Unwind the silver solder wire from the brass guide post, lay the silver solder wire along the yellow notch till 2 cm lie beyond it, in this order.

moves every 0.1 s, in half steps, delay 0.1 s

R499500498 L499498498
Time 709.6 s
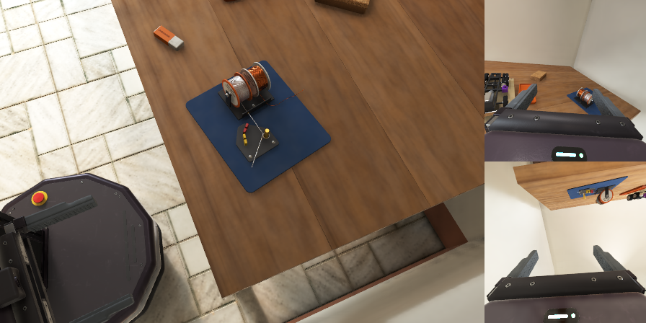C568 R467607269589507545455494589110e380542196 L463607386599507485486486402110e348538389

B499504500
B497516500
B494530500
B492540500
L493504514 B492544500
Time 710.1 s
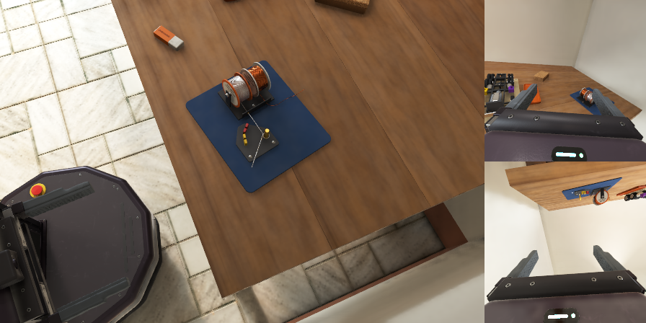C568 R464608276589507545455493589110e378542202 L460607393599507485486487402110e346538395

B492542499
B493533499
B496520500
hold
hold
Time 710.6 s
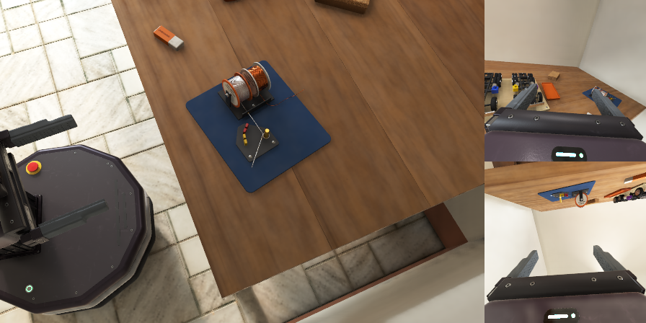C568 R456607296589507545456494589110e370542221 L453608412599507484485486402110e338538414

hold
hold
hold
hold
hold
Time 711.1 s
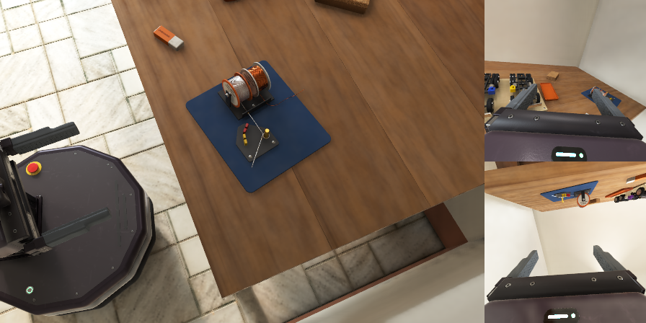C568 R457608294589507545455494589110e371542221 L454608410599507485486486402110e339538413

hold
R500500496
hold
R502500499504500505460
R505504502517498512460
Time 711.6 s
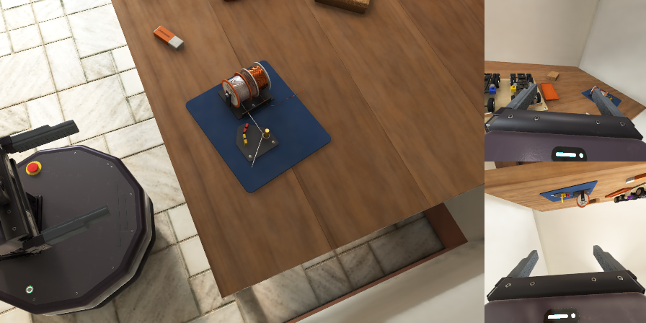C568 R457607294589507545456493589110e371542221 L454607410599507484486486402110e339538413

R513506505530496522460
R522510505539496533460
R527514505547498540460
R529514506550500543460
R530514508549500546460
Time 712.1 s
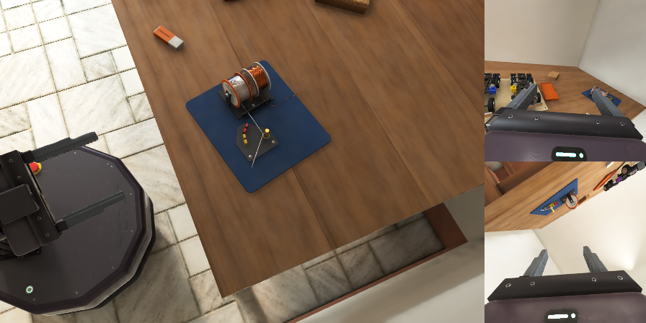C568 R463610296585515551462451578070e373542219 L454608410599507485486486402110e339538413

R531516510547500547460
R533518509547502547462
R535518508546504547500
R535520510544506548500
R536522512542506549500
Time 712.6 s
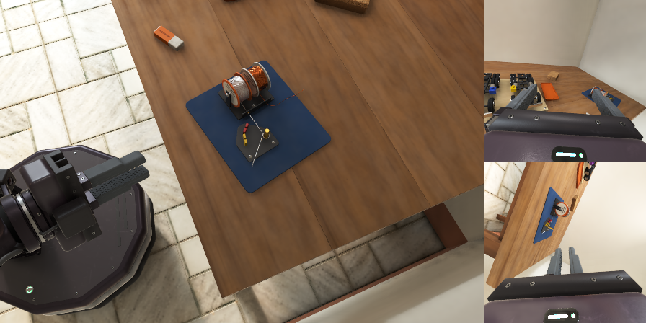C568 R472615298577526558495411546014e377544220 L454608410599507485486486402110e339538413

R538522511543508551500
R540522510541510552500
R542524514539510552500
R543526513537512553500
R545526512536514554500
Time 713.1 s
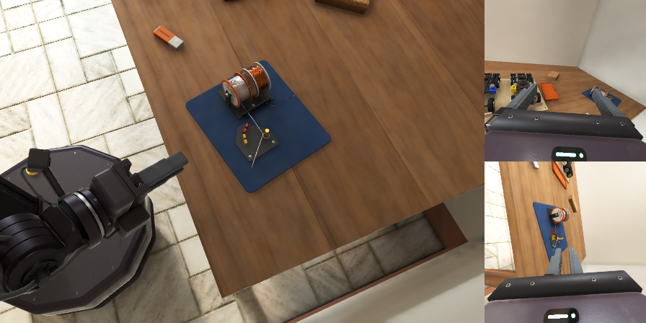C568 R484622302567536565542410506014e385550225 L454608410599507485486486402110e339538413

R544526515534514555500
R546526514530516557500
R546528514528518557500
R546530514524518557500
R546532514520520559500
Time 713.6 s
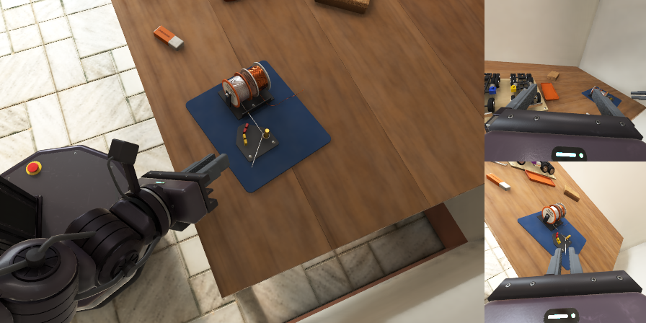C568 R497630307555548568580447473014e398556234 L454608410599507485486486402110e339538413

R543530513518522558500
R536526512512520551500
R530522508506516543500
R520518506504514533500
R512512503502510523500
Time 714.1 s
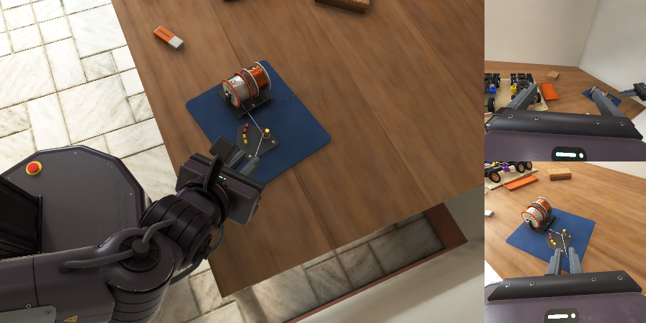C568 R508638310540563567588493453014e416558245 L454608410599507485486486402110e338538413

R505504502
hold
hold
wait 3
R498498496
hold
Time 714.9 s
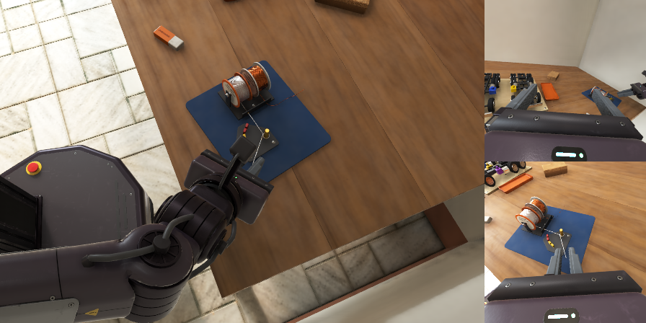C568 R510639310538565566587500450014e420557247 L454608410599507485486486402110e338538413

R497498497
hold
hold
R501506502
R502512504498502501500
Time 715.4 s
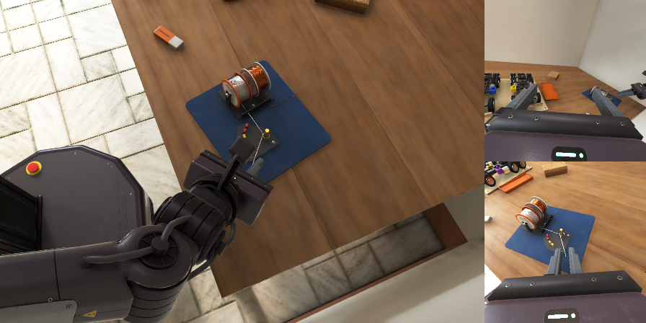C568 R509639310538565566587500450014e420558247 L454608410599507485486486402110e338538413

R501514506
R499518507
R500516504
R501514502
R500514500
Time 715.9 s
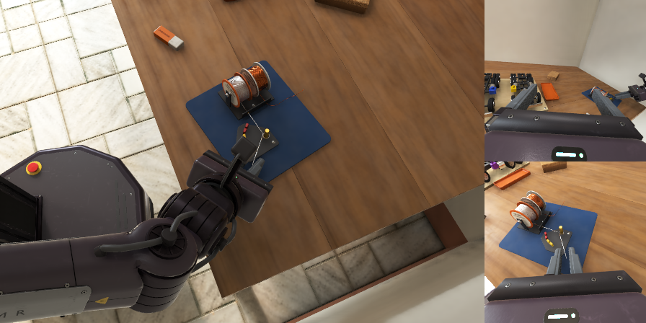C568 R510644312538566565586500449014e422557250 L454608410599507485486486402110e338538413

R499510498
R497504499
hold
hold
R497498499500500500486
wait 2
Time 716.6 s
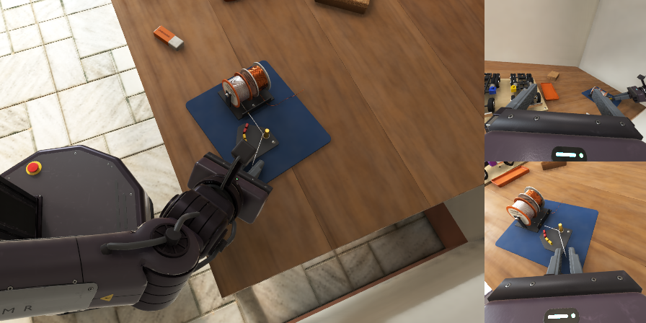C568 R510646312538566565586500449014e424557251 L454608410599507484486486402110e338538413

hold
hold
hold
R499496498
R498488501
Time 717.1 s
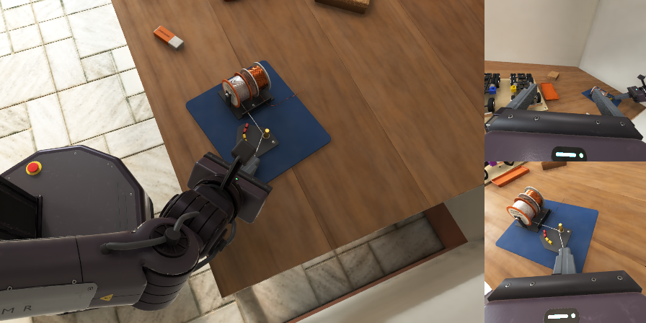C568 R510646312538566565586500449000e424557251 L454608410599507485486486402110e338538413

R496482502
R496480500
R497484499
hold
hold
